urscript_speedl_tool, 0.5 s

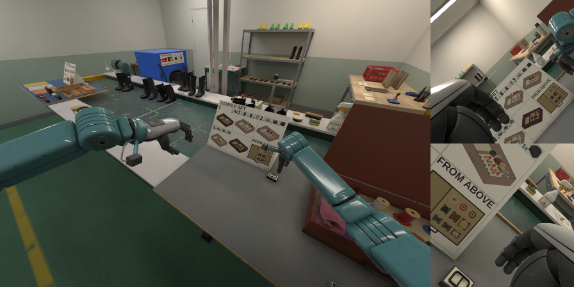R 304 481 458, -1 100 0, 63 1 77, 45, tips 15 17 124, 21 77 126, 4 77 126. L -108 287 372, 28 91 31, -62 42 -66, 41, tips 15 -19 124, 21 -75 125, 4 -75 125. Base. Head 0 37. Camera 591, 0 60 80, 100 0 0

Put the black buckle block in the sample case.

speedl(in_tool([0.034, 0.010, 0.046, 0.00, 0.00, 0.00]), a=5) # right
rq_move(133) # right
set_thumb([0.000, 0.000, 0.000]) # right
set_index([0.000, 0.000, 0.000]) # right
set_middle([0.000, 0.000, 0.000]) # right
speedl(in_tool([0.000, 0.000, 0.000, 0.00, 0.00, 0.00]), a=5) # left
rq_move(145) # left
set_thumb([0.000, 0.000, 0.000]) # left
set_index([0.000, 0.000, 0.000]) # left
set_middle([0.000, 0.000, 0.000]) # left
set_base([0.000, 0.000, 0.000])
set_head([0.00, 0.00])
